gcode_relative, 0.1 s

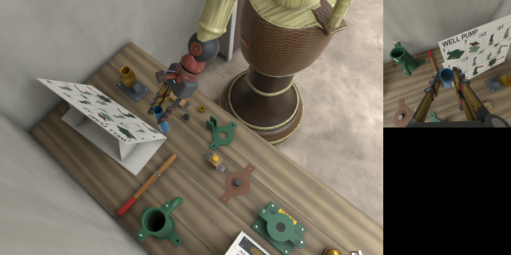R 669 256 1081, 61 6 -79, 9 -100 -1, 30. Camera 709 712 1975, -12 -38 -92, -91 42 -6

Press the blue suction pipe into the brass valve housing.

G91 G1 X2.7 Y-22.8 Z0.4 A0.0 B-0.2 C-2.2 S0.0
